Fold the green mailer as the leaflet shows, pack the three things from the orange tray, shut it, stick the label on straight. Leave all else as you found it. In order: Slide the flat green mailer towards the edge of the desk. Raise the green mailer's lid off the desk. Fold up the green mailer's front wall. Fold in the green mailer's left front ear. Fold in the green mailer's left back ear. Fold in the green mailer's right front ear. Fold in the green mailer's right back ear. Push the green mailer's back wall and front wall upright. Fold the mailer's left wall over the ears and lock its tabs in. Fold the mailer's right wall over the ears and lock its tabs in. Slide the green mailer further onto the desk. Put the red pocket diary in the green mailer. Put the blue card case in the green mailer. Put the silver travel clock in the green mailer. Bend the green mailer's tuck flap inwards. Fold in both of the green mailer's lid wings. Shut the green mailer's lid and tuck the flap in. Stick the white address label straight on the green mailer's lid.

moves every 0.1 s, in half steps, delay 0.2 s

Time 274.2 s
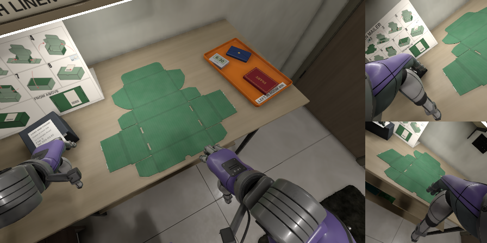C561 R517617276500600500456500590096t515488623i521606624m504606625r487607622e569623224 L423620285500600500544500410096t515512623i521394624m504394625r487393622e368585229

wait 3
R500502500e501496494 L500502500e500496500
Re502492488 Le498494499
Re503490486 Le498492499
Re503488486 Le498492499
Re502486483 Le498490499
Re503484481 Le498488499
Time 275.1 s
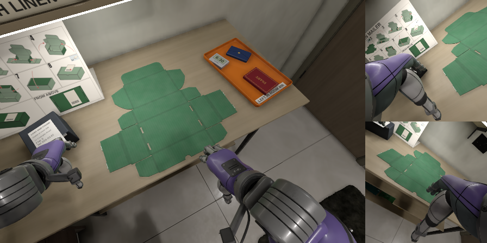C561 R517618276500600500456500590096t515488623i521606624m504606625r487607622e570621222 L423620285500600500544500410096t515512623i521394624m504394625r487393622e367584229

Re504484480 Le498486499
Re503482477 Le498484499
Re503480477 Le498484499
Re503480477 L500502500e498484499
Re502480479 Le497484501
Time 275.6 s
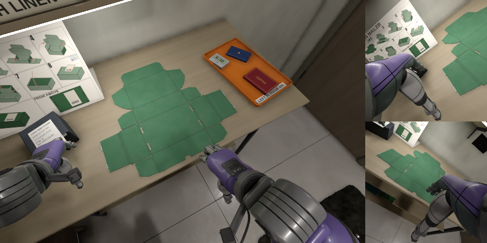C561 R517618276500600500456500590096t515488623i521606624m504606625r487607622e570617217 L423620285500600500544500410096t515512623i521394624m504394625r487393622e367580228

Re501476476 Le497480501
R500502500e503472472 Le498476499
Re502472474 Le498478499
Re500474478 L500502500e500482500
Re501476480 Le500482500
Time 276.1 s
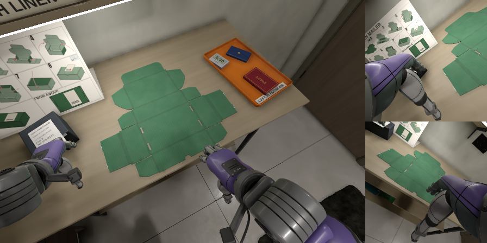C561 R517618276500600500456500590096t515488623i521606624m504606625r487607622e571611211 L423621285500600500544500410096t515512623i521394624m504394625r487393622e367575228

Re500478482 Le500482500
Re500476482 Le500482500
Re500474482 Le500482500
Re500474482 Le500482500
Re499472484 Le500478500
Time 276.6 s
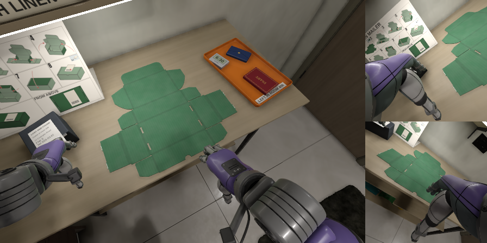C561 R517618276500600500456500590096t515488623i521606624m504606625r487607622e571605205 L423621285500600500544500410096t515512623i521394624m504394625r487393622e367570228

Re500468482 Le503476499
Re500468482 L500502500e503476499
Re500464482 Le504476500
Re501462485 Le505474496
Re503462486 Le505472494
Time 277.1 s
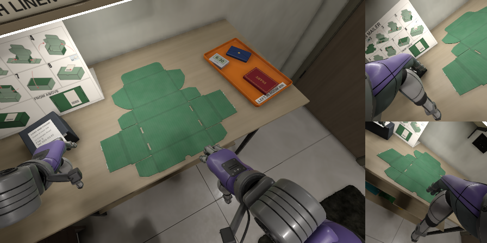C561 R517618276500600500456500590096t515488623i521606624m504606625r487607622e571597201 L423621285500600500544500410096t515512623i521394624m504394625r487393622e367565228

Re504466488 Le505476494
Re503466490 Le507476495
Re504466493 Le508476493
Re505462494 Le511472492
Re506464497 Le512474490
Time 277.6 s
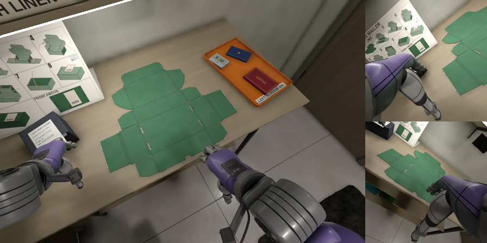C561 R517618276500600500456500590096t515488623i521606624m504606625r487607622e572588197 L423621285500600500544500410096t515512623i521394624m504394625r487393622e369558227

Re506464497 L500500500e513472489
Re507464499 Le516470486
Re508464502 L500500500e519472485
Re508472502 Le516478486
R500500500e505480503 L500500500e513482489
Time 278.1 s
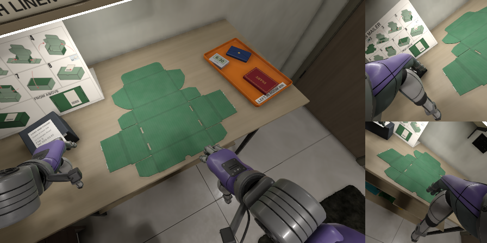C561 R517618276500600500456500590096t515488623i521606624m504606625r487607622e574578196 L423621285500600500544500410096t515512623i521394624m504394625r487393622e372550225

R500498500e505484503 Le510486489
Re505486503 Le511486488
R500496500 L500496500
Re504492502 L500496500e508490493
R500498500 Le505492494
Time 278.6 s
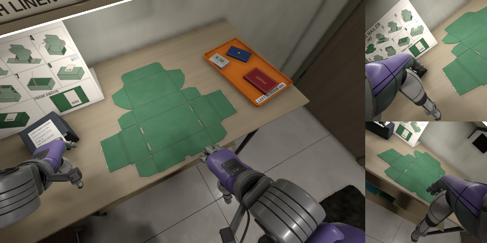C561 R517618276500600500456500590096t515488623i521606624m504606625r487607622e575573197 L423621285500600500544500410096t515512623i521394624m504394625r487393622e376546221

hold
hold
hold
hold
hold
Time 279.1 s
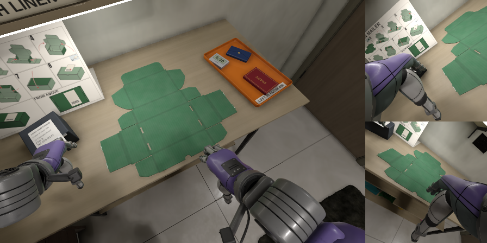C561 R517618276500600500456500590096t515488623i521606624m504606625r487607622e576571197 L423621285500600500544500410096t515512623i521394624m504394625r487393622e378545220

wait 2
B500497500
B500494500
R502500501 B500490500
B500486500
B500482501
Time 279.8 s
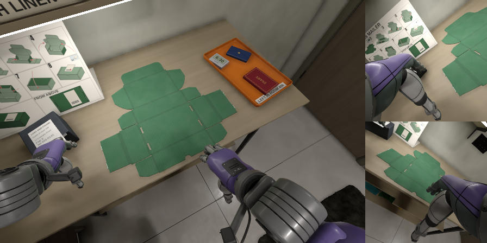C561 R518617276500600500456500590096t515488623i521606624m504606625r487607622e577571198 L424620286500600500544500410096t515512623i521394624m504394625r487393622e378545221

B499480501
B499477500
B499474500
B500471501
B500468501
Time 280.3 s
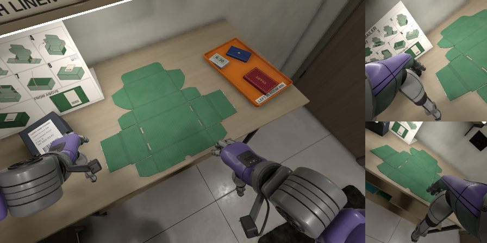C561 R526618281500600500456500590096t515488623i521606624m504606625r487607622e585571202 L433620290500600500544500410096t515512623i521394624m504394625r487393622e387545225

L502500501 B500467500
B499464500
B499463501
B499462501
B499461501
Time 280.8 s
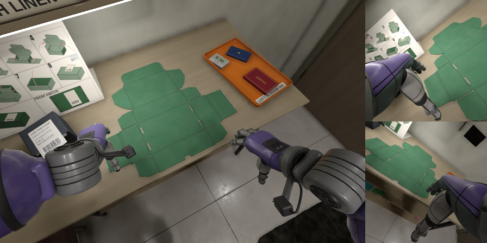C561 R541617288500600500456500590096t515488623i521606624m504606625r487607622e600571209 L447620297500600500544500410096t515512623i521394624m504394625r487393622e402544232

B499459501
B500459501
B500459501
B499460500
B499460500
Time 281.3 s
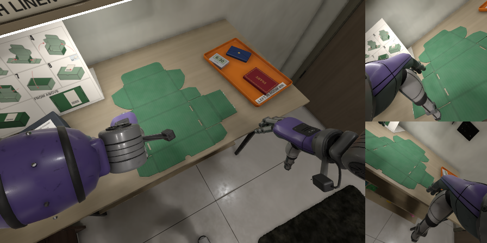C561 R560617297500600500455500590096t515488623i521606624m504606625r487607622e619571218 L466620305500600500545500411096t515512623i521394624m504394625r487393622e420544240

B499460501
B500463501
B500465501
B499465501
B499468501
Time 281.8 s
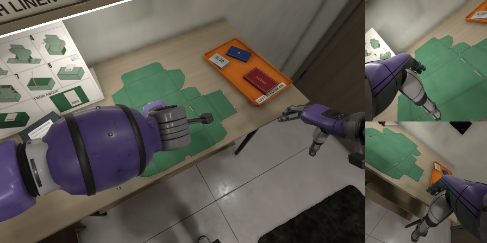C561 R578618306500600500455500589096t515488623i521606624m504606625r487607622e637571227 L485620314500600500545500411096t515512623i521394624m504394625r487393622e439544249

B499471500
B500473500
B500476500
B500478501
B499482501
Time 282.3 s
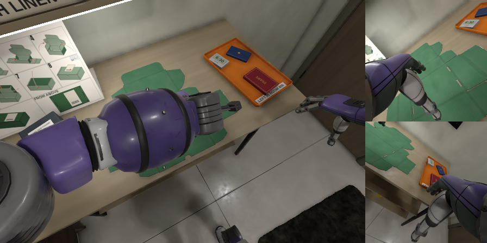C561 R593618313500600500455500589096t515488623i521606624m504606625r487607622e652571235 L499620321500600500545500411096t515512623i521394624m504394625r487393622e453544256

B499486500
B500489500
B500493500
B500496500
hold
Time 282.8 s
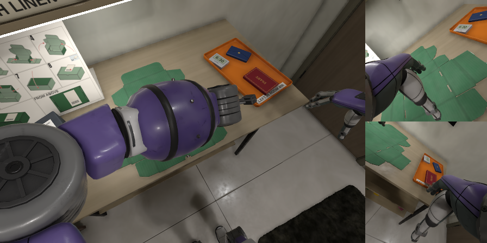C561 R600617317500600500455500589096t515488623i521606624m504606625r487607622e660571239 L507620325500600500545500411096t515512623i521394624m504394625r487393622e462544260

hold
hold
hold
hold
hold
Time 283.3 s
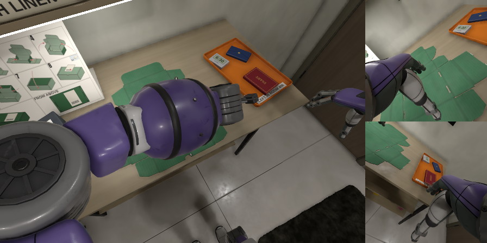C561 R601617317500600500455500589096t515488623i521606624m504606625r487607622e661571239 L507620325500600500545500411096t515512623i521394624m504394625r487393622e462544260

Re497512496
Re489534494
Re482552491
Re477558492
Re475560491
Re471558496
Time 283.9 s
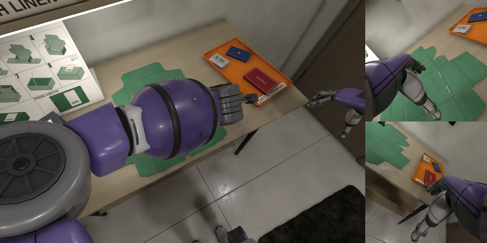C561 R601618317500600500455500589096t515488623i521606624m504606625r487607622e659577238 L508621325500600500545500411096t515512623i521394624m504394625r487393622e462545260

R495504502e471552503 L495504497
R465504520498500499500e480528542 L465500493498500499500
R431514536496500498500 L433514485
R408512551496500498500 L410512482496500498500
R402518550495500497500 L407518479495500497500
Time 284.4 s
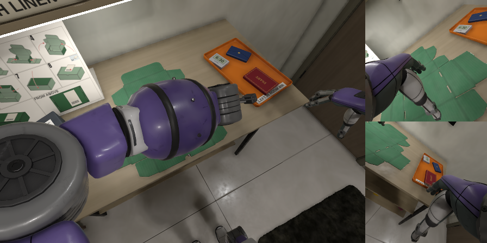C561 R599618319500600499455501589096t515488623i521606624m504606625r487607622e652590240 L505621325500600499545499411096t515512623i521394624m504394625r487393622e461544259

R406518550496500498500e468480617 L411514480495500497500e444498457
R411518548496500498500e448508599 L414516480495500497500e451496456
R411520548496500500500e425540583 L411516480e453500455
R403520551497500501500 L406516480496498498500e455502452
R399524551496500498500 L405522479495498497500e459506454
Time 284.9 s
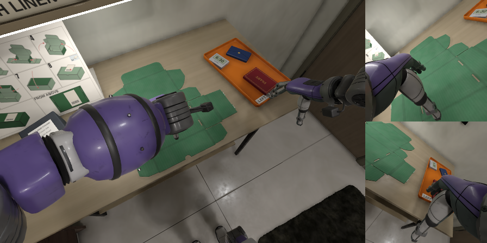C561 R575623331503600495455506589096t515488623i521606624m504606625r487607622e646587269 L482625319502600495545495411096t515512623i521394624m504394625r487393622e446545248

R401520552 L406518480495500497500e465504455
R403524551496498498500 L407522479495500497500e469506456
R403528551 L407526479e473510461
R404536549496500498500 L414534480496500498500
R410542547496500498500 L420536481495500497500
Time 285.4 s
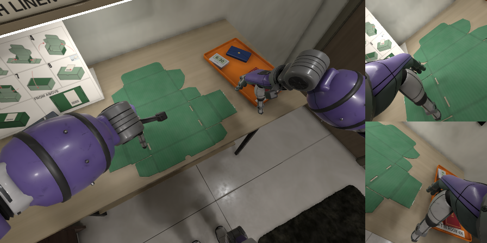C561 R550628344505599491455510589096t515488623i521606624m504606625r487607622e619598286 L458629314505600491545490411096t515512623i521394624m504394625r487393622e436546236

R426542538 L433536485
R448536527500500500500 L447532488
R471524516 L468522492497500501500
R490510506
L502500501500500500500
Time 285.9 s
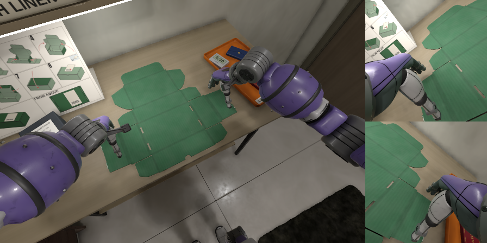C561 R529638355507599488454514588096t515488623i521606624m504606625r487607622e595600294 L439638310506599488545487412096t515512623i521394624m504394625r487393622e431551229

hold
L500502500
R502510501 L500510500
R502520501 L500520500
R503528499 L503526499
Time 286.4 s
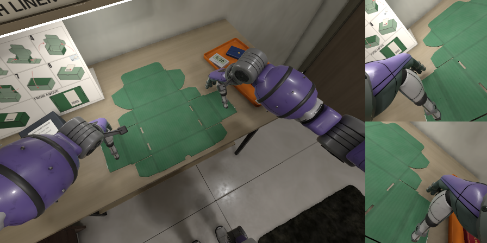C561 R528640356507599488455513588096t515488623i521606624m504606625r487607622e594600294 L437640309506599488545486412096t515512623i521394624m504394625r487393622e431551229

R501526498 L502526501
R500518500 L500518500
L501512498
hold
R500510500 Lm500499501
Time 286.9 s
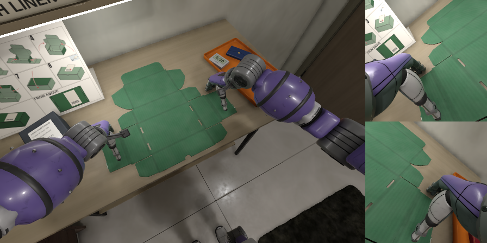C561 R528644356506599489455512588096t515488623i521606624m504606625r487607622e594602292 L437644309506599488545487412096t515512623i521394624m504395625r487393622e432554230

R501510498 Lm500498501
R507504486 L507504486e497492496
R515498472m501501501 L515500472e491486486
R519496465494502499500 L517498464
R520498463496502500500 L516500465496502498500m501503501
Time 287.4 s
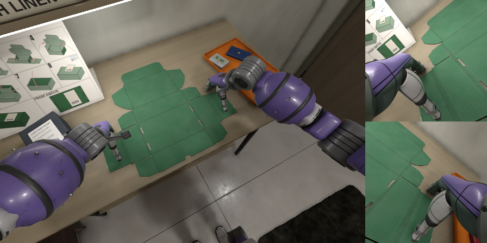C561 R529644355506599490455512588096t515488623i521606624m504609624r487607622e595602292 L438644309505599489545488412096t515512623i521394624m504392625r487393622e432554229

R520500461m500497501 L518500466m501504501
R520500461498502499500 L519500465
R521500459 L520500463498502499500m500504501
R522500457498502499500 L520502463
R522502457m499498500 L520502463m500503500
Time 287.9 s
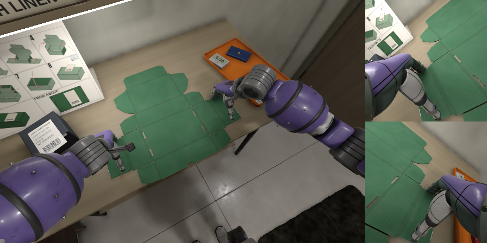C561 R533644345506599488456513589096t515488623i521606624m504607626r487607622e603605287 L442644300506599488545487411096t515512623i521394624m505392625r487393622e429552223

R521502459498502499500 L519502465498502499500m500503500
R520502463 L517502468e493496483
R519502465 L516502470e495494484
R516502470500502500500m500499500 L514502473
R513500475 L511502479498502499500
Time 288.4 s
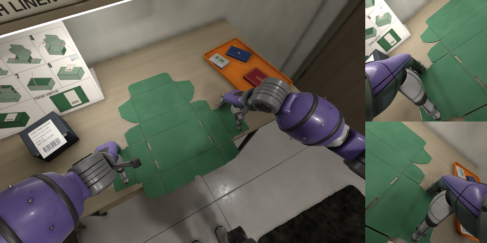C561 R539644335506599488457513589096t515488623i521606624m504606625r487607622e611607282 L447644291506599488543487411096t515512623i521394624m504394625r487393622e426552217

R506500485 L507502488m499500500
R501500494498500499500
R500502500m501500500
hold
Lm501500500
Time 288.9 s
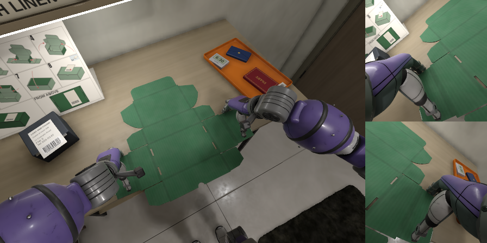C561 R542644330506599488458513590096t515488623i521606624m504606625r487607622e615607279 L449644286506599487542486410096t515512623i521394624m504394625r487393622e425552214

Rm500501500 Lm500499500
hold
R498502499
hold
Rm500501500
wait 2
Le498508495
Rm501501500 Le496526482
Le496544473
Le498548470
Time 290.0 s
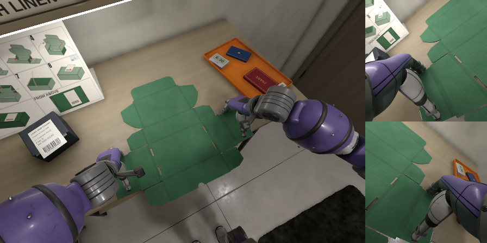C561 R542644330506599488458513590096t515488623i521606624m504606625r487607622e615607279 L449644286506599487542486410096t515512623i521394624m504394625r487393622e425553214

Le500550470
Le502548474
Le504548475
Lm501500500e509548475
Le510548476
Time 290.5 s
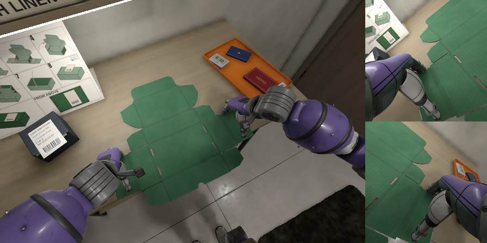C561 R541644329506599488458513590096t515488623i521606624m504607625r487607622e615607279 L449644286506599487542486410096t515512623i521394624m504393625r487393622e425565207

Le511548479
Le515550481
Le516550482
Le520550483
Rm500499500 L500502500500500500500m499500500e522552484
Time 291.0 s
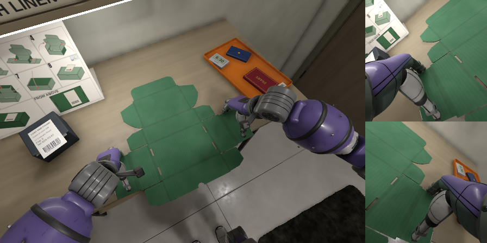C561 R541644329506599488458513590096t515488623i521606624m504607625r487607622e615607279 L449644286506599487542486410096t515512623i521394624m504393625r487393622e428577202

Le525552486
Rm499499501 Le532554487
Le537556490
Lm500501501e531544493
hold
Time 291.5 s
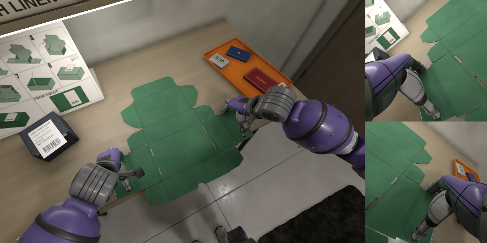C561 R541644330506599488458513590096t515488623i521606624m504607625r487607622e615607279 L449644286506599487542486410096t515512623i521394624m504393625r487393622e434590198

hold
Rt510496499i501506498m500505500r499506498 Lm500501500
Rt518486494i502508497m500517495r498517493
Rt518487494m500518495r497517493
Rt518491493i502507496m501518493r497516491
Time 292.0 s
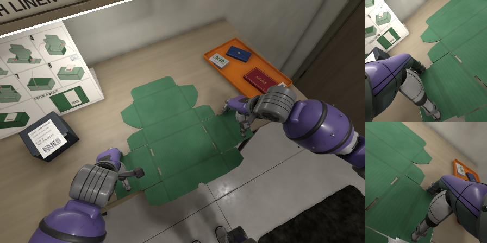C561 R541644330506599488458513590096t517487623i521607624m504607626r487608621e615607279 L449644286506599488542486410096t515512623i521394624m504393625r487393622e438596197

R499500502t519496494i502507496m501517491r498515490
Rt517497494i501508495m501516490r498515489
Rt512499496i501511493m500514491r499514488
Rt514500495i501511492m500509494r499510490
Rt513501495i501512491m500506496
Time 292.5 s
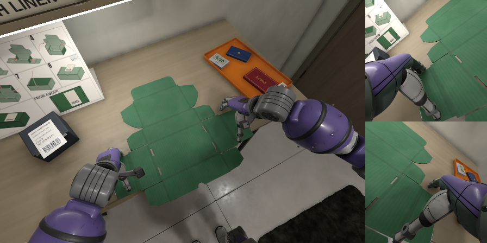C561 R541644330506599487458514590096t548475614i524619618m505636615r483635607e615607279 L449644286506599488542486410096t515512623i521394624m504393625r487393622e438596197

Rt513501495i501511491m500505497 Lm501501500
Rt515502492i501511489m500504497
Rt514502493i501510490m500504497
Rt514501491i501507492m500504497 Lt499506498i501490496m500490499r499491497
Rt512502492 Lt498515493i502492497m500482495r498483493
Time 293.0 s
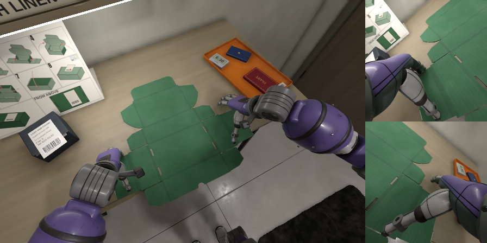C561 R541644330506599487458514590096t568477607i526636604m505647607r483645597e615607279 L449644286506599487542486410096t515512623i521394624m504394625r487393622e438596197

Rt513501488m500503497 Lt498518491i503493497r497483493
Rt514502487m500502498 Li502493496m500483492r497484491
Rt513504488 Li502493496m500483491r497485489
Rt509503491 Li501493496m500484491r498485488
Rt509504491 Li501490494m500489493r499487488
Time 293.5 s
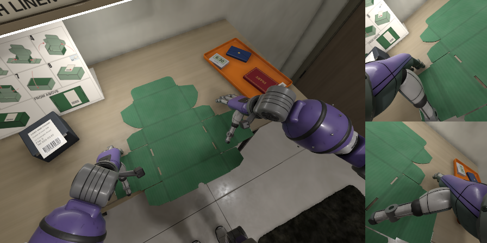C561 R541644330506599487458514590096t590481592i527643597m505652602r483645597e615607279 L449644286506599487542486410096t513529615i524385620m504375620r485374614e438596197

Rt508504490 Li501491493m500492495r499491491
Rt508504490 Li501493494m500494497
Rt509505488 Li500494495m500495498
Rt507505490 Lm500495497
Rt507505489 Li500494495m500495496
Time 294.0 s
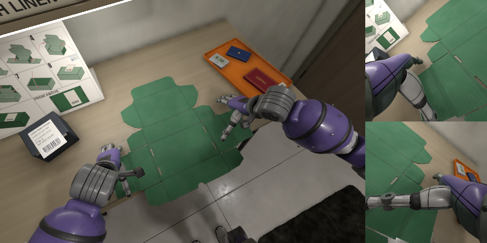C561 R541644330506599487458514590096t605487576i527643597m505653602r483645597e615607279 L449644286506599487542486410096t513531614i525373613m504355609r482356598e438596197

Rt507504485 Li501494495m500494495
R500496500t506505487 L503494499i501494495
R500478504502500501500t506506484 L513468496500502500500i501494495
R499458511t505507485 L528440490500508500500i501494494
R499456520505500503500t504507486 L543446478498516499500i501495494m500500499
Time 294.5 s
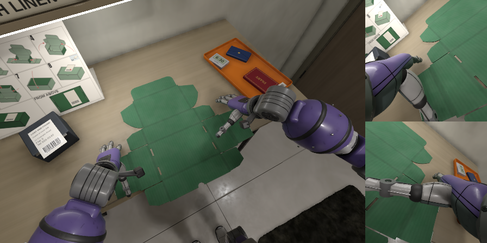C561 R541644330506599487458514590096t617497557i527643597m505653602r483645597e615607279 L450644286506599487542486410096t513531614i526367608m504347602r482355597e438596197

R499464529506500505500t503506487 L555466468498524499500i501495494
R498480535508502506500t502504492 L563492458496530500500i500495494m500500499
R496490546511502508500 L566500456496534500500i500495494
R495504556515500510500 L567506454496538500500i500495494
R493514564517500511500 L568506457496538498500i501495494
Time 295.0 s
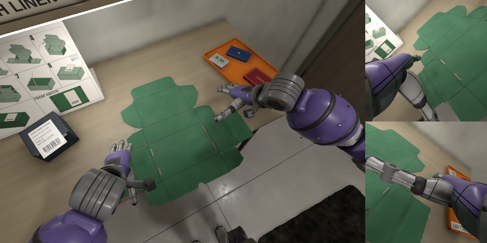C561 R541635335502600492458508590096t623507537i527643596m505653602r483645597e614605282 L461634280503599486527485405096t513531614i526362604m504347602r482355597e436593195

R492518566516502513500 L569506459496538498500i501495494
R494518567516502513500 L565506462496536500500i501495494
R494518567516502513500 L567506463496536500500i501495494
R493518564519502512500e488500505 L565506466496536498500i500496494
R494518567519502512500e486500506 L568508470496536498500i500497496
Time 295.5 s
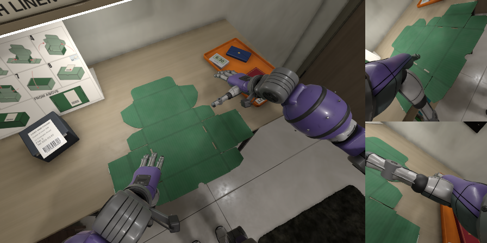C561 R539638352492600505459492591096t623508536i527643596m505653602r483645597e612605283 L478635268498598482494482402096t513531614i527358599m504347601r482355597e436594191

R494518567519500512500 L568508474498534499500i500499498
R494518567519500512500 L563516483497530501500i500498497
R495516565519502512500 L559524495498522499500
R495516565516502513500 L550534504498512499500
R493516564516502513500 L538538509
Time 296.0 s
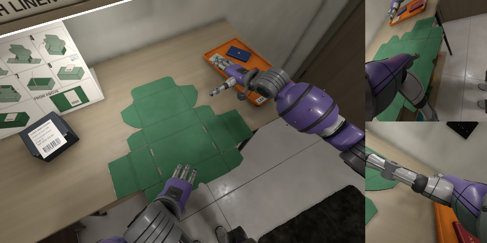C561 R537642370482596520461474588096t623508536i527643596m505653602r483645597e607605285 L495637261492598481465480409096t513531614i527357597m504347601r482355597e439598194

R492516559517502511500 L525536509500502500500
R490520549513500509500 L511530506
R488524544511500508500 L504526502
R488524536509502505500 L499524502m501500501
R486530527507502504500 L499524502m501501502
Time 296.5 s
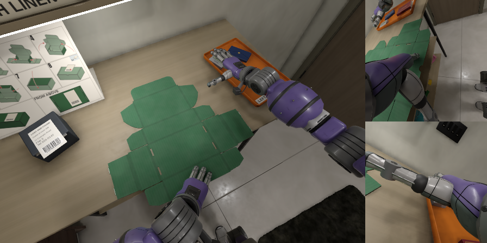C561 R535646386473590533466459584096t623508536i527643596m505653602r483645597e598604289 L504646263491598481459479411096t513531614i527356597m504347601r482355597e445604198

R485528519 L497522501m501502503
R492520511502500501500 L500514500m501503504
R492506503 Lm500504505
R478502491 L500502500m500502502r501501502
R458500480 Lm499496494r501502504
